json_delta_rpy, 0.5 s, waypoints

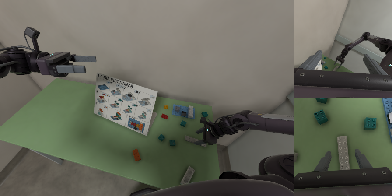R 350 -394 54, 24 32 -92, 80 -60 0, 63. L 537 68 517, -21 -98 -7, -94 18 30, 110. Base. Head -16 48. Camera 131 -23 752, 64 -18 -75, -28 -96 0

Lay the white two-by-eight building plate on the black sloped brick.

{"right": {"position": {"x": 1.0, "y": 2.6, "z": -7.4}, "rotation": {"roll": -0.1, "pitch": 0.0, "yaw": 0.3}, "grip": 0.51}, "left": {"position": {"x": -1.0, "y": 0.5, "z": 0.4}, "rotation": {"roll": -0.1, "pitch": -0.1, "yaw": 0.0}}}
